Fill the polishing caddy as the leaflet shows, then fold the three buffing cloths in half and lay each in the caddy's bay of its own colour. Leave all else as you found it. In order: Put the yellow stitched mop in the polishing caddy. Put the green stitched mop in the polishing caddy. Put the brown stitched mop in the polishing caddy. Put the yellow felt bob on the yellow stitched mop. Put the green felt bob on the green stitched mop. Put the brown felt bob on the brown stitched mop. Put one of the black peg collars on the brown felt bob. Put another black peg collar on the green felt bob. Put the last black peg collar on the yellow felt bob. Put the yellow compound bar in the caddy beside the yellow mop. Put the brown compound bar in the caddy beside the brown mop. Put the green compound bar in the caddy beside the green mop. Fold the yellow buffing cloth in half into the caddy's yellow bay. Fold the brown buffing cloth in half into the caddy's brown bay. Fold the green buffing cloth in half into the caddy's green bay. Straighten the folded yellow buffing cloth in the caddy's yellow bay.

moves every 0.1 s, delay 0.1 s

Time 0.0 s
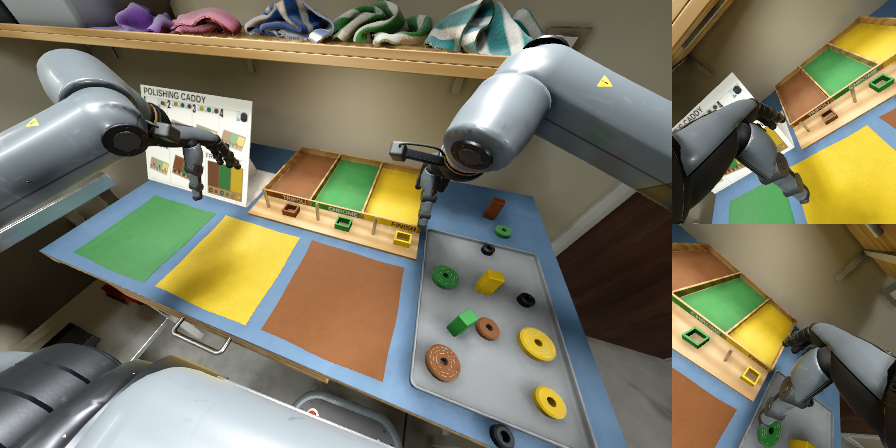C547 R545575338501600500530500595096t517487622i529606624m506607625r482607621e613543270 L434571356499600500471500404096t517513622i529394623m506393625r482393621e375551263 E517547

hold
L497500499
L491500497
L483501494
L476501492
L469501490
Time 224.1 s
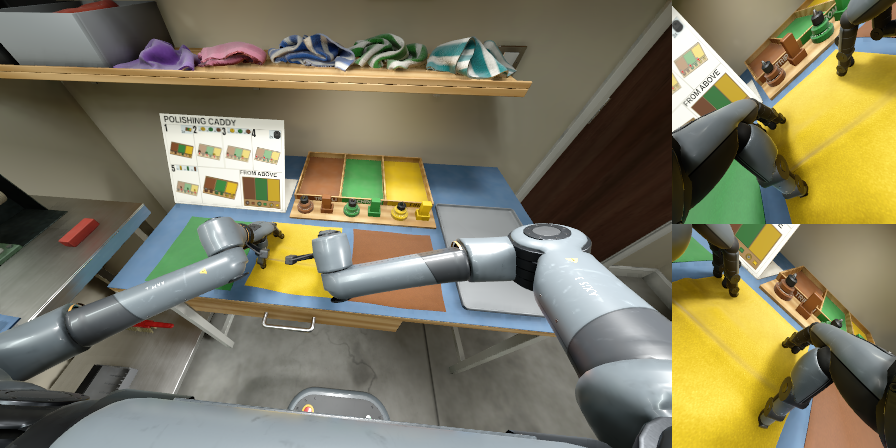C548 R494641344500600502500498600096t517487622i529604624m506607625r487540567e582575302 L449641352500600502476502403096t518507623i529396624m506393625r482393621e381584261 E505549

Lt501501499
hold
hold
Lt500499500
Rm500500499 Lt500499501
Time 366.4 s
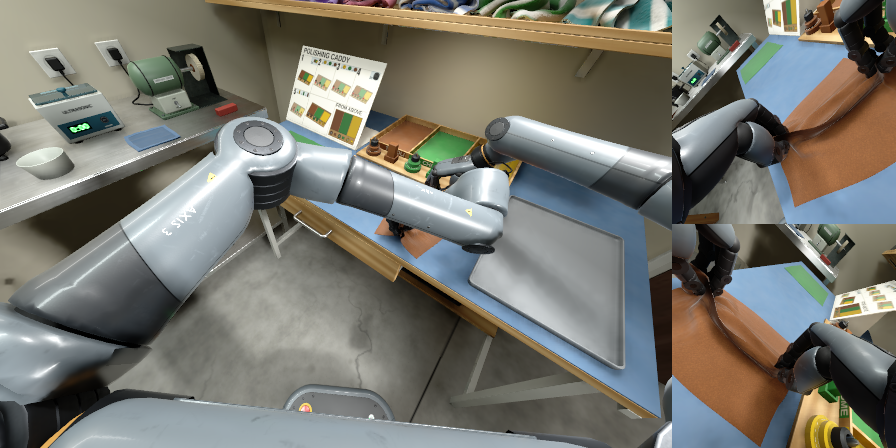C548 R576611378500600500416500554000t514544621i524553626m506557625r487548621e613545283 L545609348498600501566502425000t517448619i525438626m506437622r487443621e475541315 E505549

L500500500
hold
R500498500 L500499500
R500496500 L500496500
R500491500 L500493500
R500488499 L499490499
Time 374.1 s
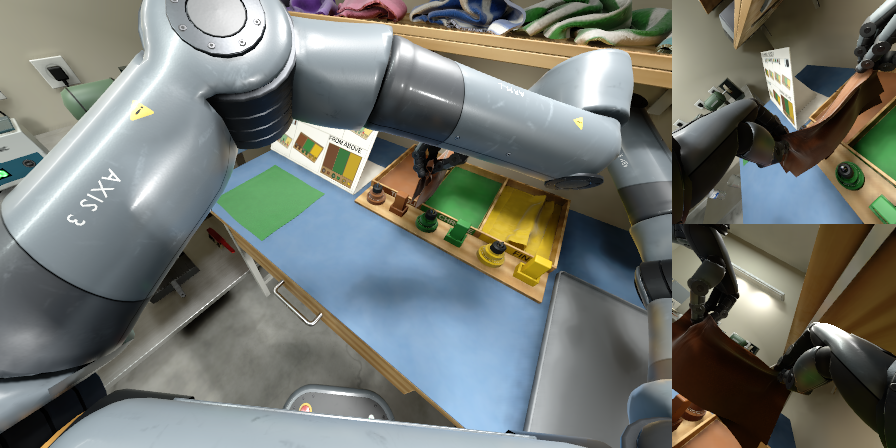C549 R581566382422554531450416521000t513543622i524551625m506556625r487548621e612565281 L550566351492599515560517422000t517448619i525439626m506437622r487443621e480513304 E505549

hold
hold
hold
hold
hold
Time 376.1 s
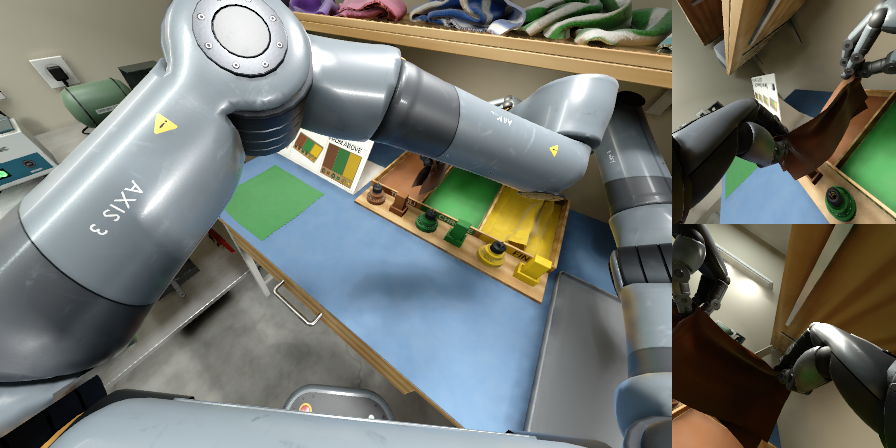C548 R587567393427555541453416528000t513543622i524551625m506556625r487548621e607565287 L557567361494595530545530416000t516448619i525439626m506437622r487443621e483515303 E505549

R509502515500507499500 L510503514505507498500
R509502514500507498500 L509503513504505497500
R509503513499507498500 L509503512504505497500i498527488
R508503512499506498500 L509503511504504496500
R507503511500505498500 L508504511503503496500
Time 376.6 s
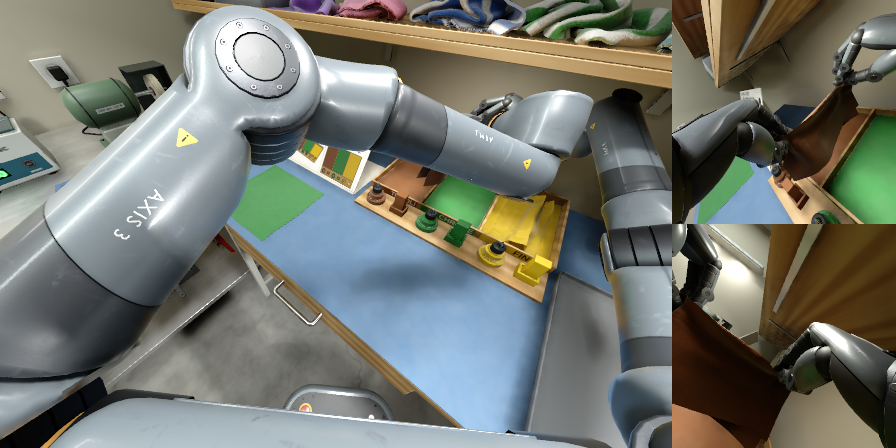C549 R593569401434557549455418535000t513543622i524551625m506556625r487548621e603562292 L563568369501592539536536414000t516449619i525439626m506437622r487443621e483518304 E505549

R507504511500505498500 L507505510503502495500
R507504510500506497500 L507506509502502495500
R508506508499506495500 L508508508500502493500e501505502
R510509507498505494500 L509512507498502492500
R509510506498505494500 L509515506496502491500
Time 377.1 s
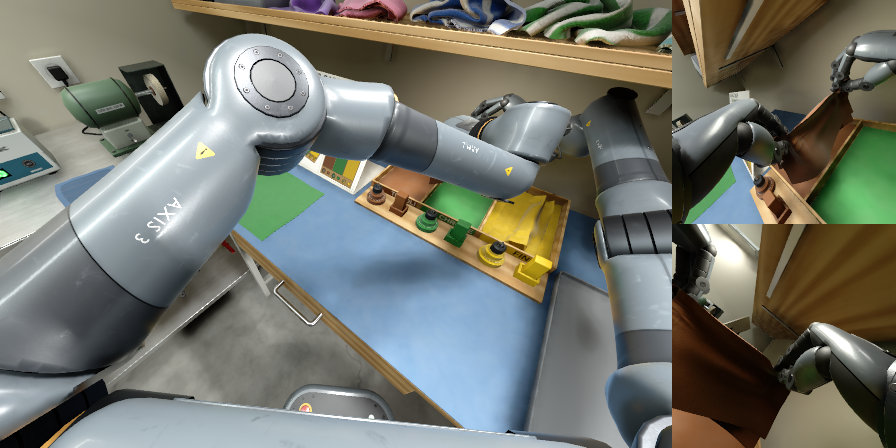C548 R598572407444562555454421541000t513543622i524551625m506556625r487548621e600557295 L568572375513590541535534413000t516449619i525439626m506437622r487443621e484523306 E505549

R508512506497505494500 L509517505495502490500
R509513504496505493500 L508518504494502489500
R506512503496504493500 L507519503493502490500
R504512502496503493500 L504517503493501491500
R502511503496502494500 L502517503493500491500
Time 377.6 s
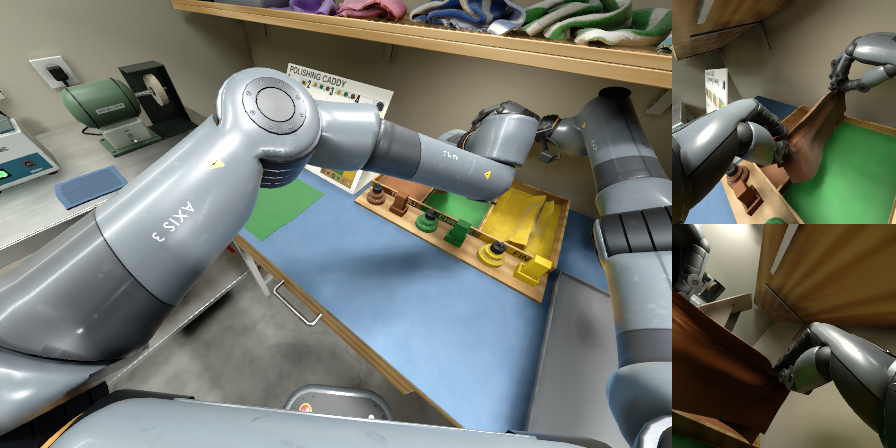C548 R602579409456571555448430549000t513543622i524552625m506556625r487548621e600558295 L573582377531590530537518409000t516449619i525439626m506437622r487443621e482530310 E505549

R500511503496502494500 L500517503491498491500e493507504
R498511502495501493500 L499517502490497491500e495507504
R499511501495500493500 L499515501491497492500
R499509502496501495500 L499514502492496494500
R496508504498501496500 L498511503495497497500
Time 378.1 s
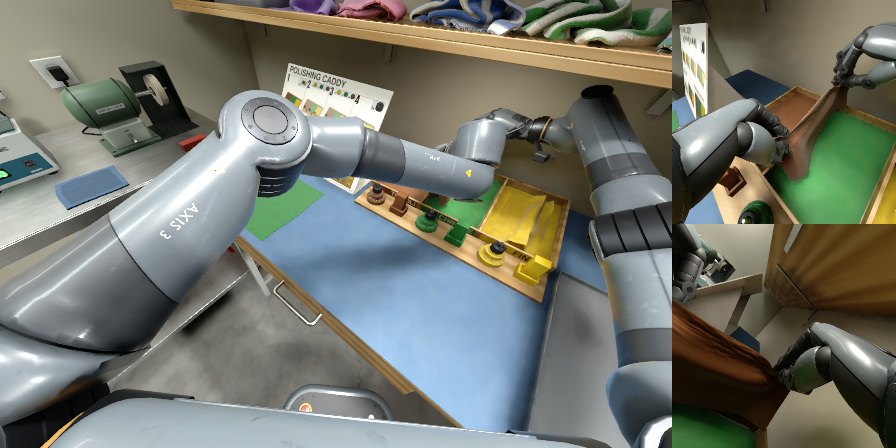C548 R603585410466580549442441556000t513543622i524552625m506556625r487548621e599557296 L574591378544588517542497409000t516449619i525439626m506437622r487443621e479535312 E505549

R495507505498501496500 L497508503498498500500
R490505508498502496500 L493505506499498502500
R486504511499502497500 L489505509500498504500
R483505513500502497500 L487505510500498504500
R481505515500502497500 L486504511500498504500
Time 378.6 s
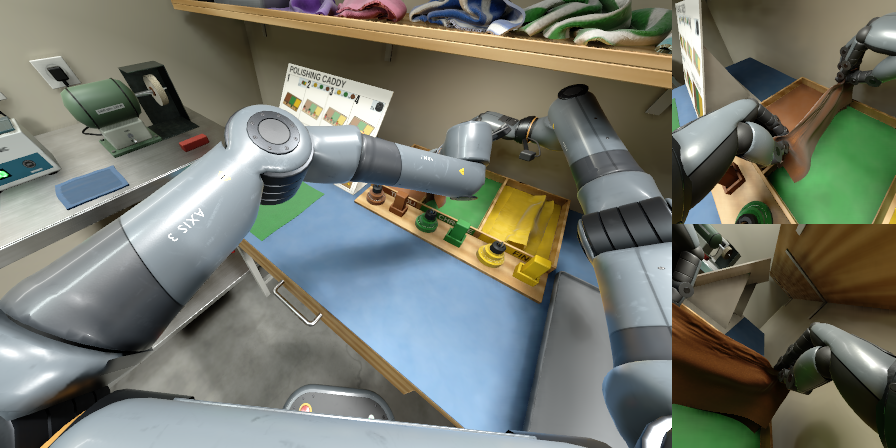C548 R598589415472584547440447559000t513544622i524552625m506556625r487548621e595558298 L570595381542590516546495411000t516449619i525439626m506437622r487443621e480538312 E505549

R482505514500502497500 L487504511500499503500
R483505513500503498500 L488505510499499502500
R486507511500503498500 L489505509498498500500
R487508510501503498500 L490506508497497499500
R487509510501503499500 L491507508495497498500
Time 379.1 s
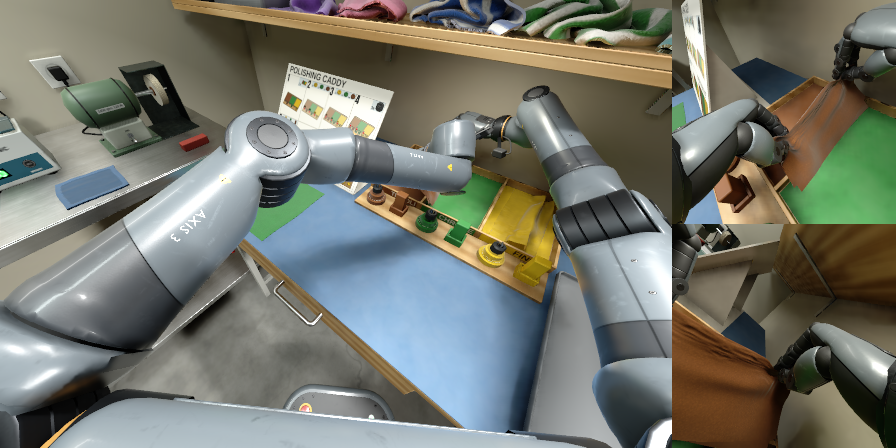C548 R590592421478585548440449562000t513544622i524552625m506556625r487548621e591558301 L564598386538591516549495413000t516449619i525439626m506437622r487443621e478539313 E505549

R488511510501503499500 L491507507494497497500
R488511510501504499500e493501505 L491507507492497496500
R488512509501504499500 L492508507491497495500
R490512508501504499500 L494507506491497494500
R491512507501504499500 L494507505491497494500
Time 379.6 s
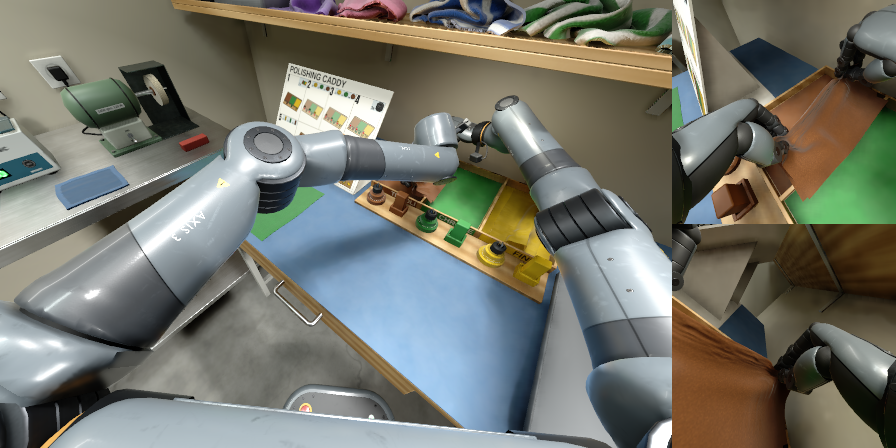C549 R583599427483584551443449565000t513544622i524552625m506556625r487548621e586561303 L559603390544590505553479418000t516449619i525439626m506437622r487443621e477544314 E505549

R493509505 L495505504493498496500
R496506503500502500500 L497503503496498497500
L498501501498499499500
hold
R500500500 L500499499500500500500
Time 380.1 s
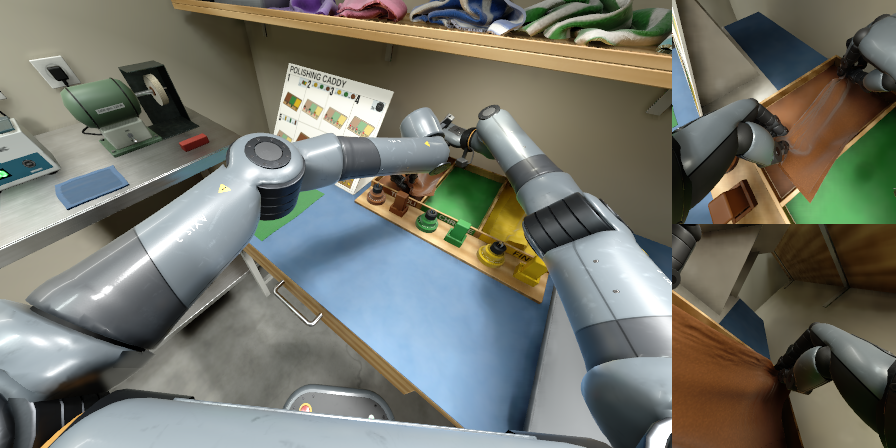C549 R581602429485584552445449567000t513544622i524552625m506556625r487548621e585562304 L557605392550587498554468422000t516449619i525439626m506437622r487443621e477546314 E505549

hold
L500500500
hold
hold
hold
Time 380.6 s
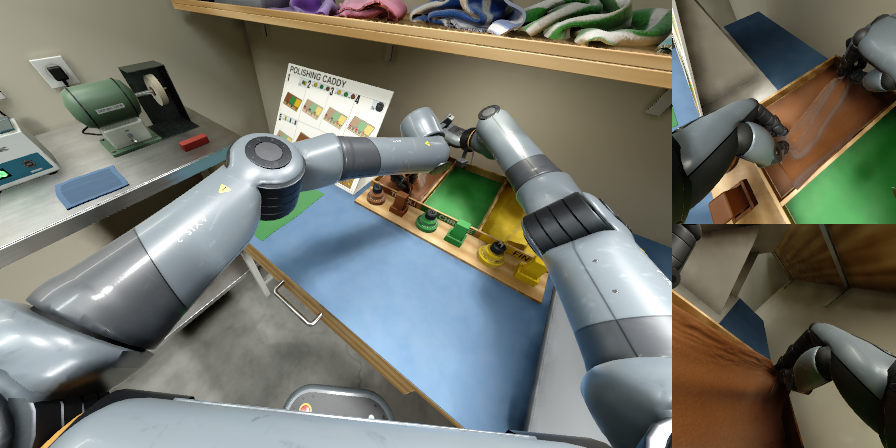C548 R581602429485584552445449567000t513544622i524552625m506556625r487548621e584562304 L557605392550587498554468422000t516449619i525439626m506437622r487443621e477546314 E505549

R499501501 L499500500
R499502501501501499500 L498500501
R498503502 L496501502
R499504502500502499500 L496501503
R497504503 L496501503
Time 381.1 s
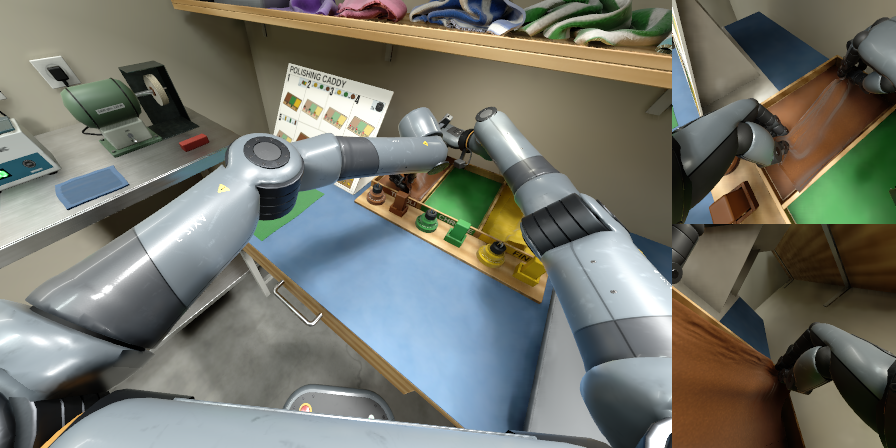C548 R580603430487584553446449567000t513544622i524552625m506556625r487548621e584563304 L556605393549587498554468422000t516449619i525439626m506437622r487443621e476546315 E505549

R497504503501502499500 L496502503500500501500
R496504503 L495502503
R498504502500502499500 L496502503
R497504502500502499500 L496501503500500501500
R497505503 L496501503
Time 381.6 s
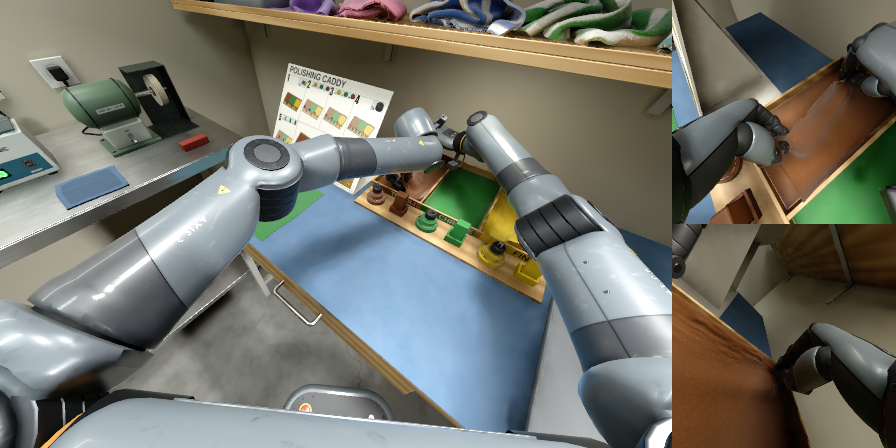C549 R579606431490584553447450569000t513544622i524552625m506556625r487548621e583563304 L554606395549587498554468422000t516449619i525439626m506437622r487443621e476547315 E505549

R497504503501502500500 L495501503501500501500
R496503503 L495502503501500501500
R497504502501502499500 L496502503501501502500
R496504503 L497501503502501502500
R497505502501502499500 L496501503502500502500
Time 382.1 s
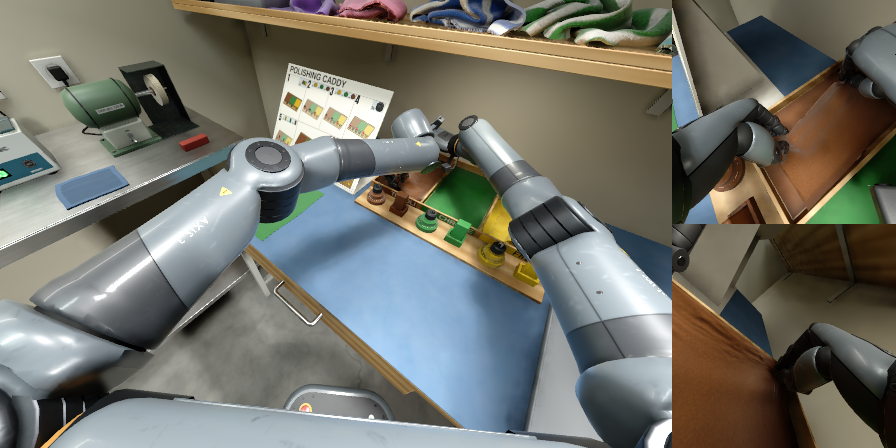C548 R577608433492583555449450570000t513544622i524552625m506556625r487548621e580565305 L552607397546589500554472421000t516449619i525439626m506437622r487443621e476548315 E505549

R496503503 L495502503502501503500e500496500
R497504502501502499500 L496502502503501503500
R496503503501502500500 L496501502504501504500
R497504502501502500500 L496501503504501504500
R496502503 L497501502503501503500
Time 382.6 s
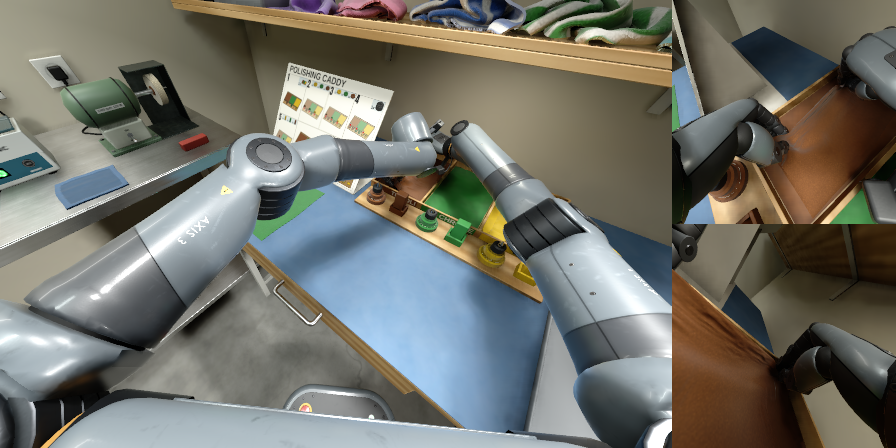C548 R575610434494583556451449570000t513544622i524552625m506556625r487548621e580566305 L549608398541591504555479419000t516449619i525439626m506437622r487443621e476546315 E505549

R498503502500501499500 L498501501502501503500
hold
hold
L500499500501500500500
R500500500501501501500t508528485i498478489m500489494r500501500 L499499500t505482490i498523490m500503499
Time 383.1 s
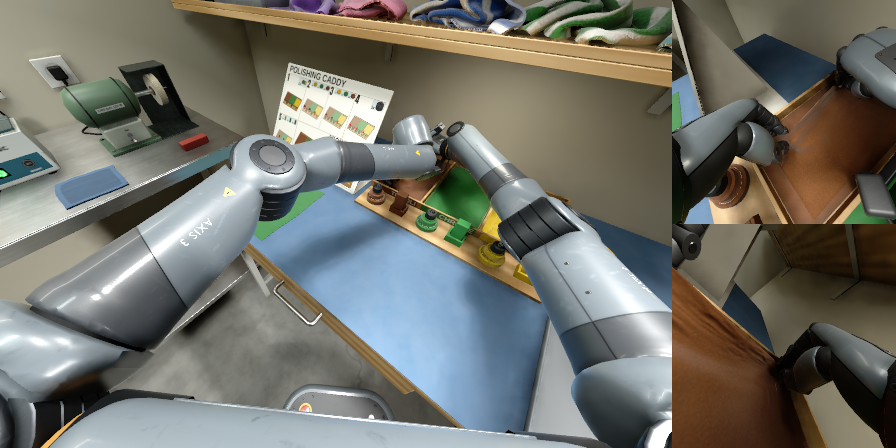C548 R574610435495582556451449571000t513544622i524552625m506556625r487548621e578566306 L549608399538592506554483418000t516449619i525439626m506437622r487443621e476547314 E505549

R499499500t506515495i499490496m500493497r500504500 L499500500501501501500t504486493i498521492m500502500
R499499500501500501500t504494501i501505499m500503499r499512500 L499500501502501502500t503493497i499516494r500499500
R498498501502500502500t504494502m500499499r499508500 L499500501503501503500t501507502i499507497m500502501r500497500
R497498501502501503500t504486502i501513500m500504499r499510500 L498499501504501504500t501523505i500495499m500497502r499491500
R496498501502501503500t503491502i501506499m500501500r500502500 L498499501505501504500t501519505i500499499m500502502r500497500
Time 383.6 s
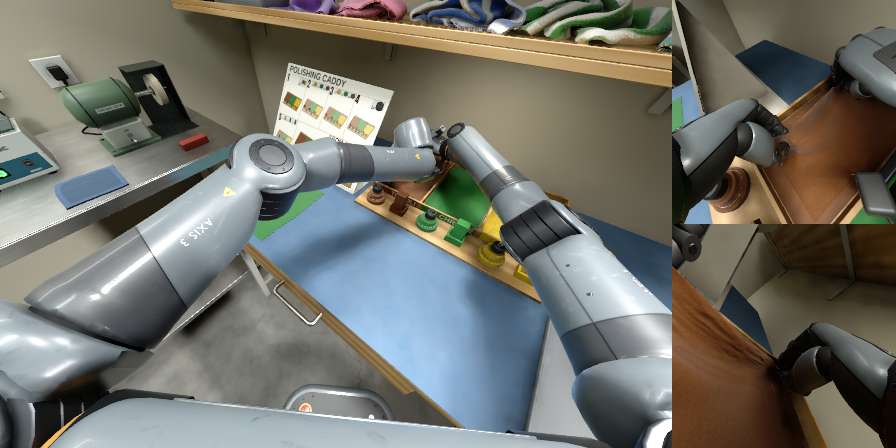C548 R574610435494581558453446570001t516539623i524556624m506557624r487557621e579567305 L548608399534593509553488416000t516452620i525440625m506437623r486441621e476546314 E505549

R498498500502500503500t500491500i501507499m500507500r499507500 L498498501505501504500t501521503i501492500m500497501r499494500
R498498500t499498500i500500499m500503500r500503500 L498498501505502504500t500506500i500498500m500501500r500499500
R498498501501500502500t499494499i500505500m500508500r499508500 L498499501505502505500t500506500i501494500m500494500r499494500
R497497501502500503500t500498500i500502501m500503500r500503500 L499499500505502505500t500499500i500499500m500499500r500499500
R497498501502501503500t500495500i500505501m500506500r499506500 L499498500505502506500t500503500i500496500m500495500r500496500
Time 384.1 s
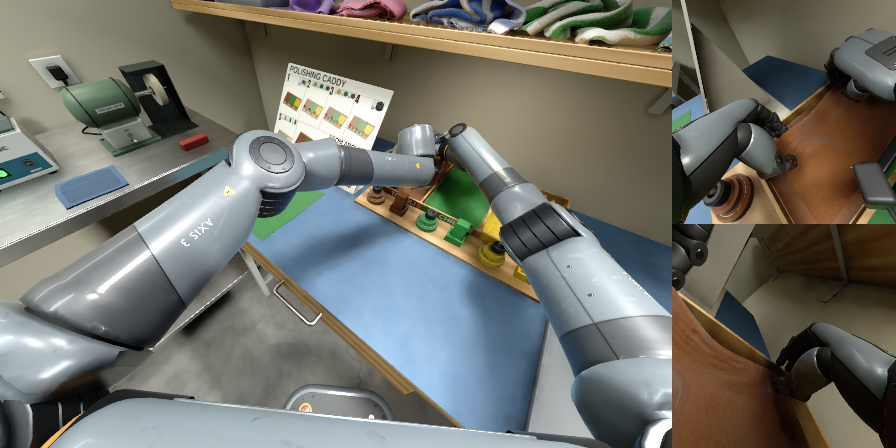C549 R572609436490579561456442568020t517528623i525565624m506565624r486565621e579568305 L547607400527595517551501414023t517473624i525434625m506434625r486433621e476545315 E505549

R499498501502501502500m500503500r500503500 L499498501505502506500t500501500i500499500m500498500r500499500
R498497501502500502500t500497500i500503500m500503500r500503500 L499498501505502505500t500503500i500497500m500497500r500497500
R498498501t500498500i500502500 L498498501505502504500
R498497501501500501500t500498500m500501500r500501500 L498497501504501504500
R499496500501500502500i500501500m500501500r500501500 L499497500503501504500t500501500i500499500m500499500r500499500
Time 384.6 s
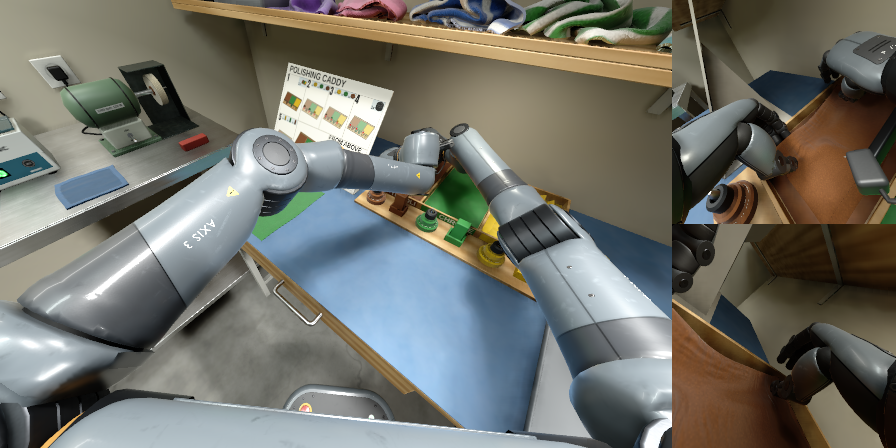C549 R571607436487576563459438567029t517524623i526570625m506570624r485570621e579568305 L546606401518595526547515413029t517476624i526430625m506430625r485430621e477544314 E505549

R500497500i500501500r500501500 L500497500503501503500
R500497500 L500498500
R499496500500499501500 L500497500
R500496499 L499497500
R499496499 L500496500
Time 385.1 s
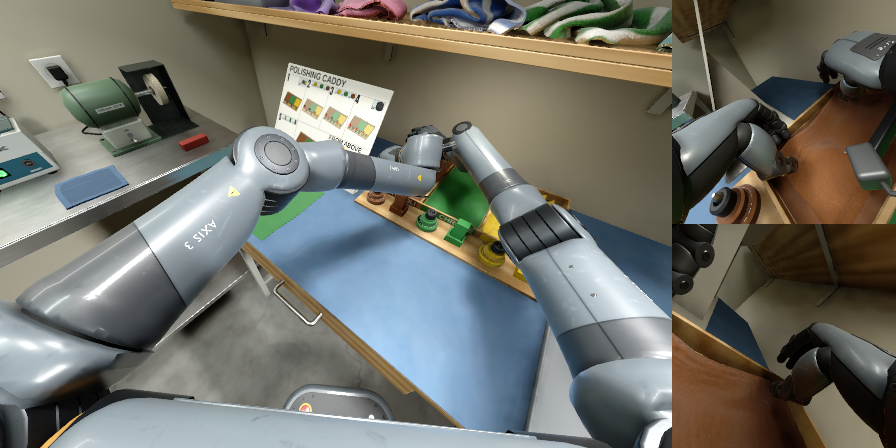C549 R571606436485576564460437566031t517523623i526570625m506570624r485571621e579568304 L546604401515595528546518413030t517476624i526430625m506430625r485429621e477544314 E505549

R500497499499499500500 L500496500
R499495499499498500500 L500496499
R498495499500498500500 L500496499
R500495499500498500500 L500495500
R500495498499498500500 L501495500499499499500
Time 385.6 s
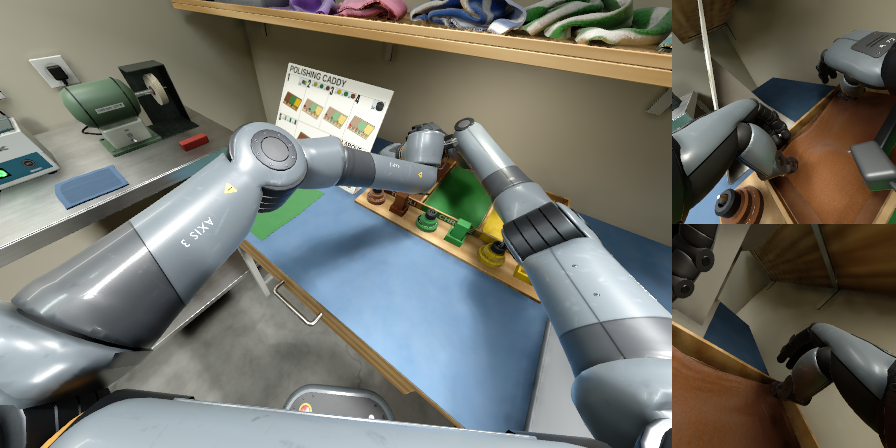C548 R571603436483576562458437566031t517523623i526570625m506570624r485571621e579567305 L546602401515595528546518413030t517476624i526430625m506430625r485429621e477543314 E505549

R499494498499498499500 L500495499
R500495498499498499500 L500495499499499499500
R500493498499498499500 L500495499499498499500
R500493498499498499500 L501495499499498499500
R500494498499497499500 L501495499499498499500
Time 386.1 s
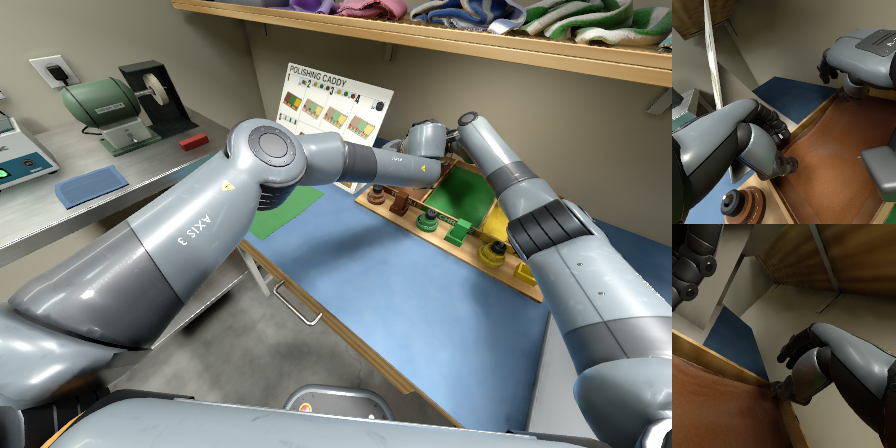C549 R570601435482578560455439565031t517523623i526570625m506570624r485571621e581566304 L546600401516595527549516414030t517476624i526430625m506430625r485429621e477542314 E505549

R500495498499497499500 L501495499498498499500
R499495499499498499500 L500497499
R500497499 L500498500
L500498500500499500500
hold
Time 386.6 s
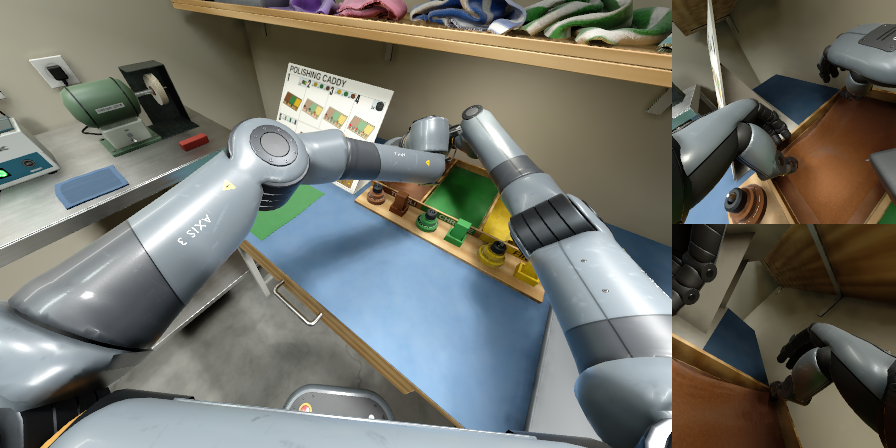C548 R570598434482579559452441565031t517523623i526570625m506570624r485571621e581564305 L547598401517595525551513415030t517476624i526430625m506430625r485429621e478541314 E505549

hold
hold
R501495496499499500500t500499500i500501500m500501500r500501500 L500497497499502499500t500501500i500499500m500499500r500499500e495491501
R502491490498499501500t500498500i500502500m500502500r500502500 L500493494497505499500t500502500i500498500m500498500r500498500
R503488482497499502500m500502500e536502482 L500487489496507500500
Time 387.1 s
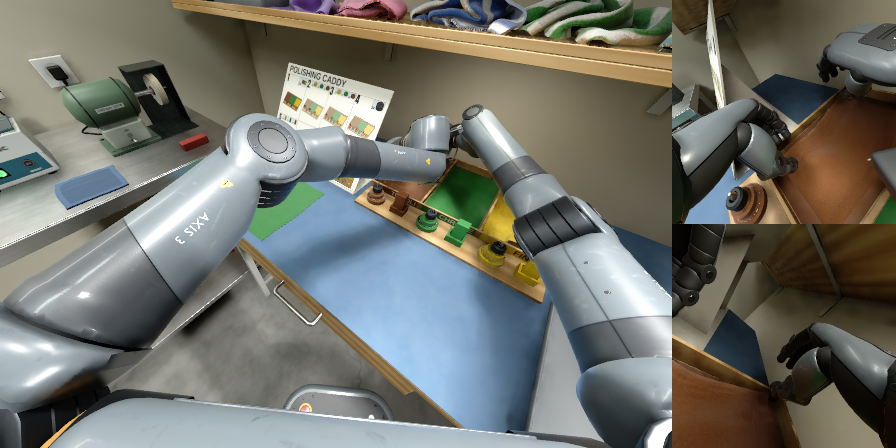C549 R571597432481580557452441565032t517523623i526571625m506571624r485572621e585565303 L547597399518596523549511413032t517477624i526429625m506429625r485429621e476538314 E505549

R502485475496497503500t500497500i500502500m500502500r500502500 L501484485495509500500t500502500
R501483471495497504500i500502500m500502500r500502500 L499482482494510499500t500503500i500498500m500498500r500498500
R499483470494497504500t500497500i500502500m500502500r500502500 L495483480493510499500t500502500
R496485471495497504500t500497500i500503500m500503500r500503500 L490484480493510500500t500504500i500497500m500497500r500497500
R492487471495497503500 L485486480493509501500t500502500i500499500m500499500
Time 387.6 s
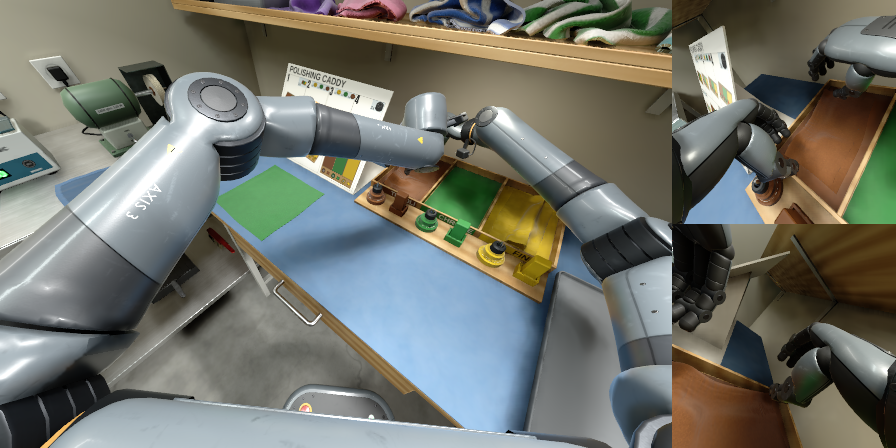C548 R570589418473583549452444568039t517519623i526575625m506574624r485575621e604563290 L545589389522597509533501405038t517480624i526426625m506426625r485426621e463529317 E505549

R489491471494497503500t500497500i500503500m500503500r500503500e521488480 L481490480492507501500t500504500i500496500m500496500r500496500
R487493472495497503500 L477492479492506502500t500501500i500498500m500498500r500499500e472486500
R486494470495498503500t500496500i500503500m500504500r500504500 L473492477491505503500t500504500i500496500m500496500r500496500e471485498
R485495468495498503500t500498500i500502500m500502500r500502500 L470492476491505504500t500502500i500499500m500499500r500499500e470485496
R485496466495498503500t500496500i500504500m500504500r500504500 L468493474491505504500t500505500i500496500m500496500r500495500
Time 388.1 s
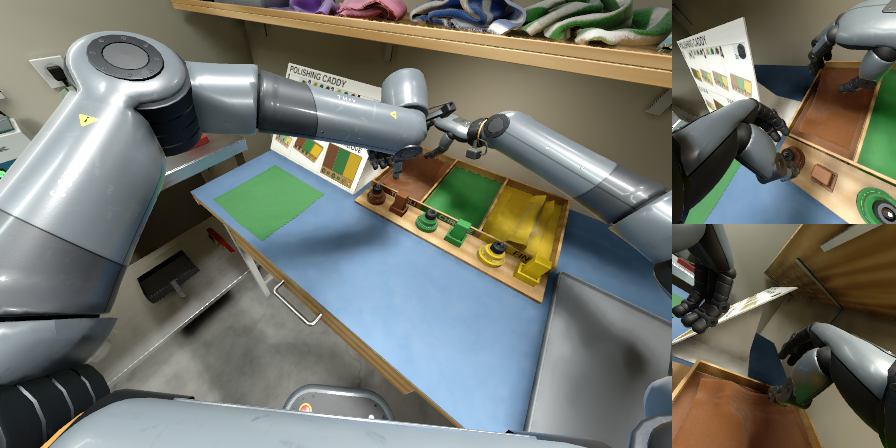C549 R563585401467585540453448571047t517515623i526578625m506579625r485579621e615556280 L532584377517598492522488403046t517485624i526422625m506422625r485422621e447521316 E505549

R484497465495498503500t500498500i500502500m500502500r500502500 L467494473491504504500t500502500i500498500m500499500r500499500
R484497465495498503500t500496500i500504500m500504500r500504500 L466495474492504505500t500505500i500495500m500495500r500495500
R484498465494498502500t500498500i500502500m500502500r500502500 L467495476493504505500t500501500i500498500m500498500r500499500
R485498466495499501500t500496500i500504500m500504500r500504500 L469496477494504504500t500505500i500495500m500495500r500495500
R486498467496500500500t500498500i500502500m500502500r500502500 L470497479495504504500t500502500i500498500m500498500r500498500e475491489
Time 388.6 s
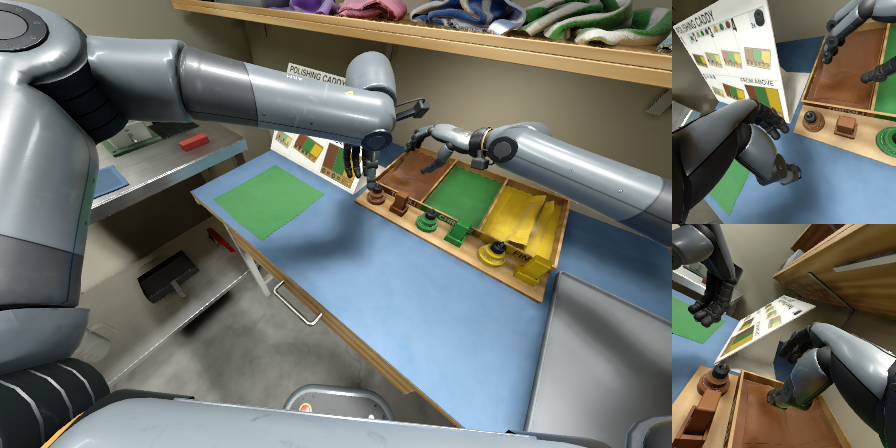C548 R555584384462587532453452574055t516511623i527582625m506583625r484583621e620551270 L516582364510597479517477404054t516488624i527418625m506418625r484418621e433517313 E505549

R486499469495500499500t500496500i500504500m500504500r500504500 L473498482497504503500t500504500i500496500m500496500r500496500
R486498472495501499500i500502500m500502500r500502500 L476498484499505502500
R487499474495502499500t500496500i500503500m500503500r500503500 L477499486499505502500t500504500i500497500m500497500r500496500
R487499474494502498500 L478499487499505502500i500497500m500497500
R486499474494503497500t500497500i500503500m500503500r500503500 L478499488500506501500t501503500r500497500
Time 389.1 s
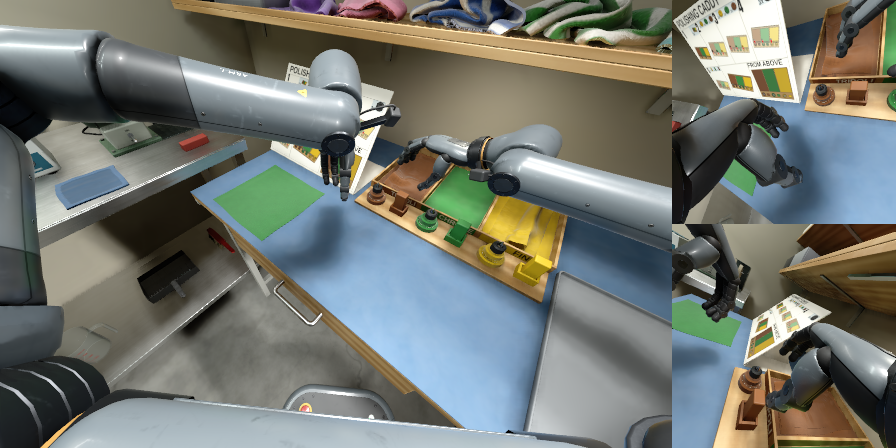C548 R548583367465590525454460579064t516507624i527587625m506587625r484587621e624545261 L501581354504597474509474404064t516493624i527413625m506413625r484413621e419514307 E505549

R486499475493504497500 L478499489500506501500t501503500i500497500m500497500r500497500
R485499476492504497500t500498500i500503500m500502500r500502500 L478499490500506501500r500498500
R484498477492505496500t501497500m500502500r500502500 L479499490500507500500t500503500i500497500m500497500r500498500
R484498477492505496500i500502500m500502500r500502500 L480500491500507500500
R484498477492506496500t500497500i500502500m500503500r500503500 L480500492500507500500t500503500i500498500m500498500r500498500
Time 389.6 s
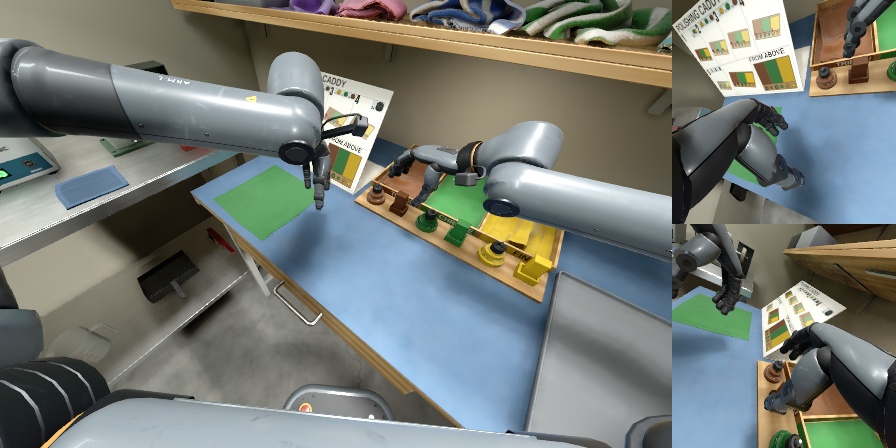C548 R539582352473595514459476588071t517503624i528590625m506591625r484591621e625542258 L489580348499597475497475403072t517498624i528409625m506409625r483409621e404515298 E505549

R484499478491507495500t500498500i500502500e497496509 L480500493499508500500r500498500
R484499480490507494500t500498500i500503500m500503500r500503500e496497514 L480499494500508500500t500502500i500498500m500498500r500497500
R484499481490507494500t500498500e493498518 L481500495500508500500
R484499481489508494500t500498500i500502500m500502500r500502500 L482501495500508499500t500502500i500498500m500497500r500498500
R484498482489509493500t500498500 L482500497500509499500
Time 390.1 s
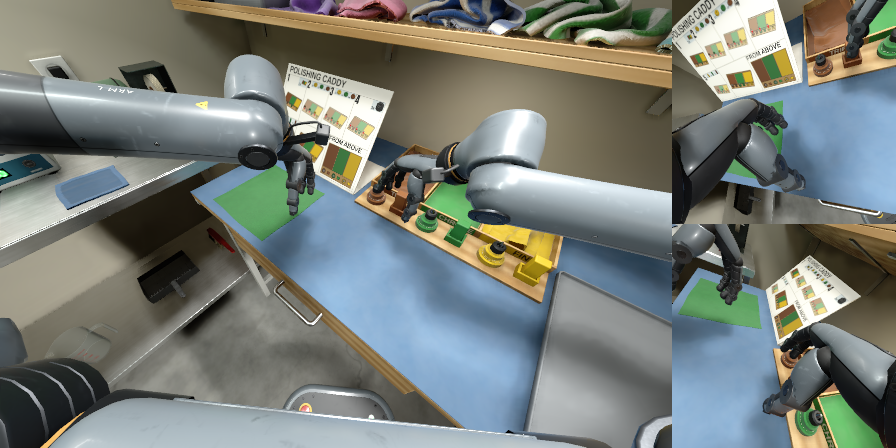C548 R531582341483599499471496596078t517499624i528594625m506594625r483594621e622541266 L478580345496597475482475405078t517501624i528406625m506406625r483406621e394517289 E505549

R484498484489509492500t500498500i500502500m500502500r500502500 L483500497500509499500t500502500i500498500m500497500r500498500
R483499485489510492500 L484500498500509498500i500498500e489501484
R484499487489510491500t500498500i500502500m500502500r500502500 L485500499500509498500t500502500i500498500r500498500
R486499488489509491500m500502500 L487501500500509498500i500498500
R487499490491508492500i500501500r500502500 L489501501500508498500m500499500r500498500
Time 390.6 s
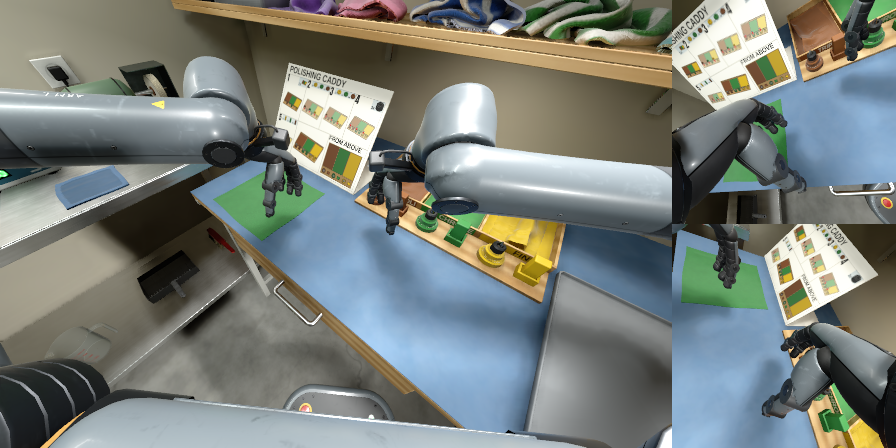C548 R523581332497598480491519598084t517497623i528597625m506597625r483596621e612539283 L469581344495597476465476410084t517504624i528403625m506403625r483403621e388519281 E505549

R490499493493507493500 L492500502501506499500
R494499496495505495500 L495500501500504499500
R498499498
L500500500
hold
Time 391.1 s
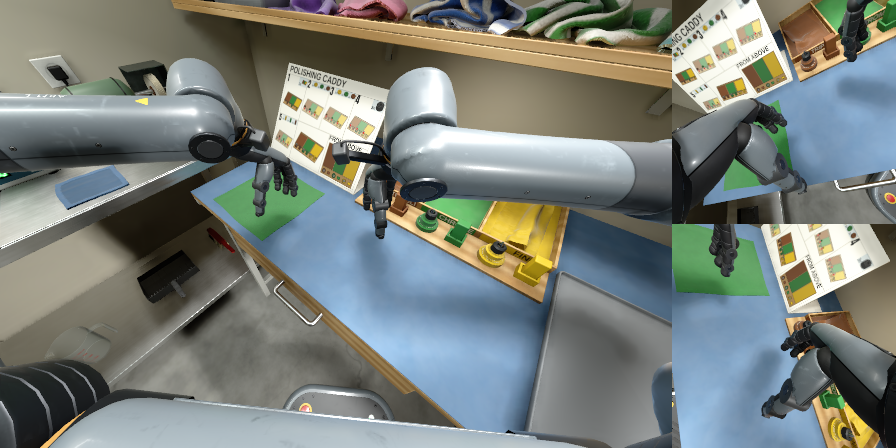C548 R520581330502596473500527596084t517496623i528597625m506597625r483598621e606538289 L467581344495597476458476412085t517504624i528403625m506403625r483402621e387520279 E505549

R500500500
hold
hold
hold
R500501500
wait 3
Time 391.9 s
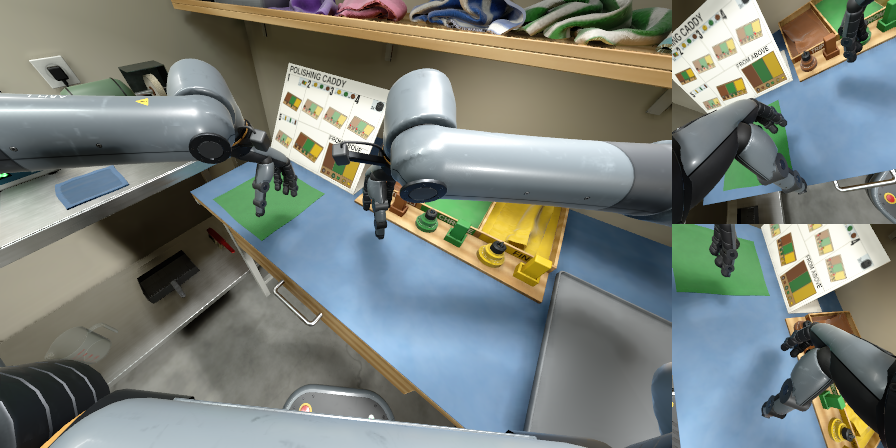C548 R520581330502596473500527596084t517496623i528597625m506597625r483598621e606538289 L467581344495597476459476412085t517504624i528403625m506403625r483402621e387520279 E505549

B500500502
B498500509
B496500520
R499499499 L498500499 B494500532
B493500542
B491500550
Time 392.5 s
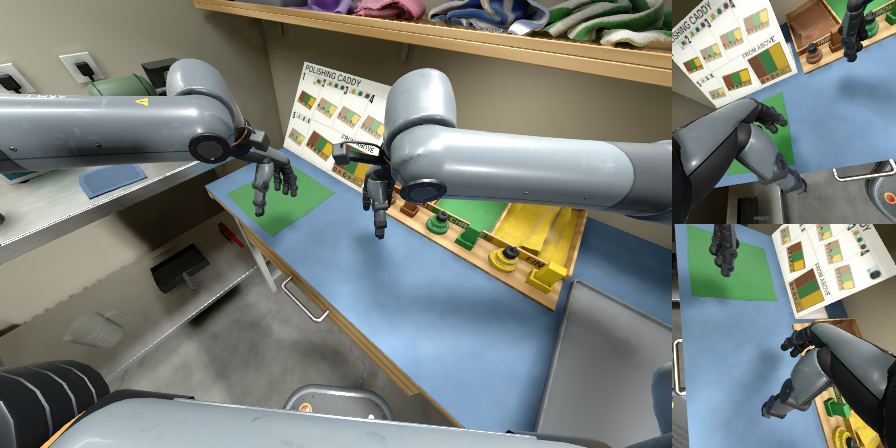C548 R520581330502596473500527596084t517496623i528597625m506597625r483598621e606538290 L466581344495597476459476412085t517504624i528403625m506403625r483402621e386520279 E505549

R499500500 B490499557
L500499499 B488499563
B487499569
B486499574
L499500499 B486499578
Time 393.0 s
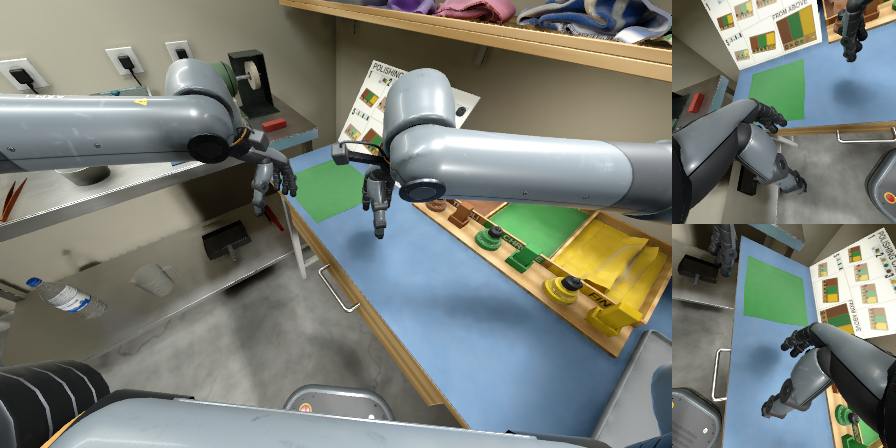C549 R520581330502596473500527596084t517496623i528597625m506597625r483598621e606538290 L466581344495597476459476412085t517504624i528403625m506403625r483402621e386520279 E505549

B485499580
B485499580
B485499580
B486499577
B487499574
